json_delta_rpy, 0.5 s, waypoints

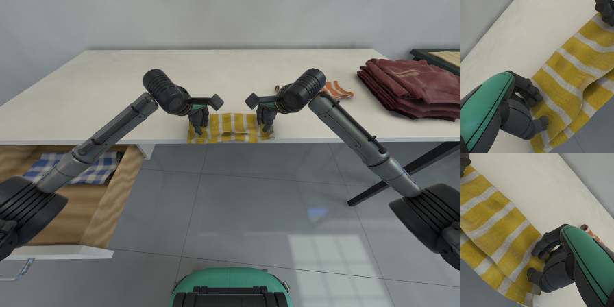R 610 -115 796, 4 0 -100, 98 20 4, 22, tips 15 31 123, 21 67 125, 4 69 125, -12 64 122, -27 66 109. L 599 96 796, 3 0 -100, -98 19 -3, 26, tips 15 -28 124, 21 -69 125, 4 -68 125, -12 -63 121, -27 -65 109. Base. Head 0 35. Camera 209 0 1152, 62 0 -79, 0 -100 0

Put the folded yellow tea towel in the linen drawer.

{"right": {"position": {"x": -15.7, "y": 0.3, "z": -4.4}, "rotation": {"roll": -0.1, "pitch": 0.6, "yaw": 0.1}, "grip": 0.27, "thumb": {"thumb_x": 0.0, "thumb_y": -5.1, "thumb_z": 1.0}, "index": {"index_x": 0.0, "index_y": -0.8, "index_z": -0.8}, "middle": {"middle_x": 0.0, "middle_y": -0.7, "middle_z": -0.9}, "ring": {"ring_x": 0.0, "ring_y": -1.2, "ring_z": 0.0}, "little": {"little_x": 0.0, "little_y": -1.3, "little_z": 0.0}}, "left": {"position": {"x": -15.4, "y": -0.2, "z": -2.5}, "rotation": {"roll": 0.1, "pitch": 0.4, "yaw": -0.1}, "grip": 0.29, "thumb": {"thumb_x": 0.3, "thumb_y": 1.1, "thumb_z": 0.2}, "index": {"index_x": 0.0, "index_y": 0.6, "index_z": -0.2}, "middle": {"middle_x": 0.0, "middle_y": 0.1, "middle_z": 0.1}, "ring": {"ring_x": 0.0, "ring_y": 0.1, "ring_z": 0.0}, "little": {"little_x": 0.0, "little_y": 0.1, "little_z": 0.0}}, "base": {"forward": 0.0, "left": 0.2, "turn_left": 0.0}}
